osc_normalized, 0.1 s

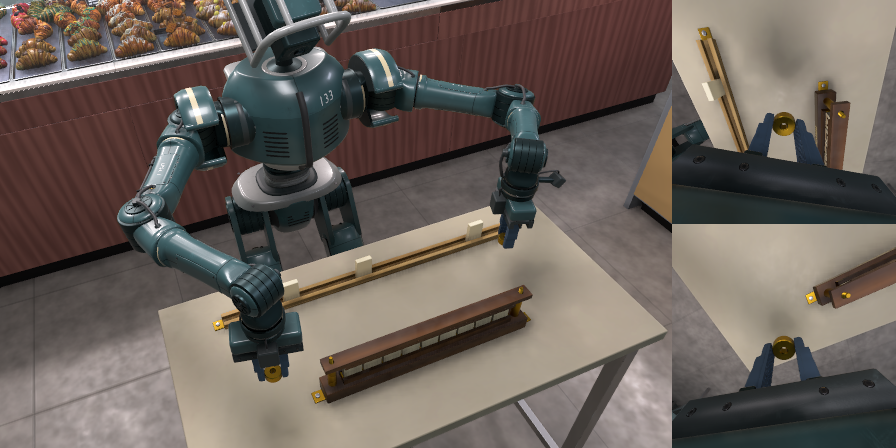R 598 -232 1018, 0 0 -100, 20 98 0, 29. L 479 320 1015, -1 0 -100, 94 -34 -1, 29. Base. Camera 1137 -306 1834, -69 26 -67, 37 93 -3

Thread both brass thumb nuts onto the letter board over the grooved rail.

[-0.024, 0.138, 0.013, -0.011, 0.004, 0.207, 0.70, 0.074, -0.016, 0.008, 0.002, -0.011, 0.254, 0.70, 0.000, 0.000, 0.000]
